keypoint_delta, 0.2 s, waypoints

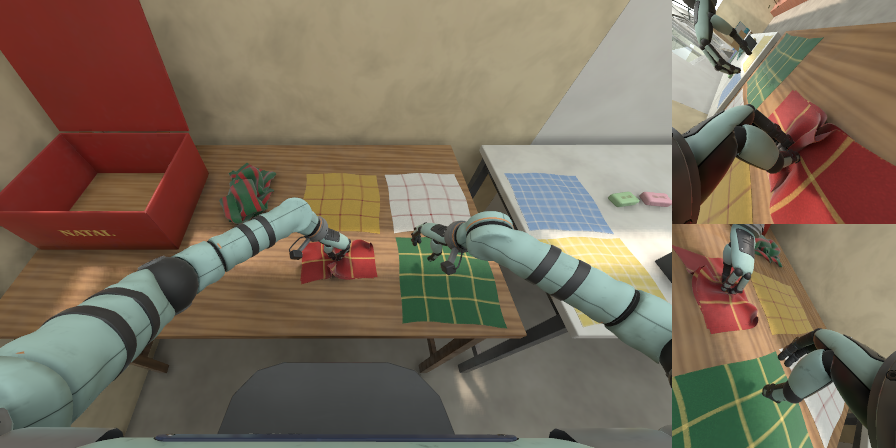R 218 582 352, 0 100 0, -49 0 87, 39, tips 13 14 105, 18 66 105, 3 66 105. L 6 662 377, 2 100 0, -100 2 -1, 0, tips 13 -26 104, 18 -38 104, 4 -38 105. Base. Head 0 51. Camera 1475, 0 80 60, 100 0 0

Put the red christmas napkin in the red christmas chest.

R500500500502500496498500504t500500500i500500500m500500500 L499502499500500500500500500t503472488i497516491m500508495 B500500500
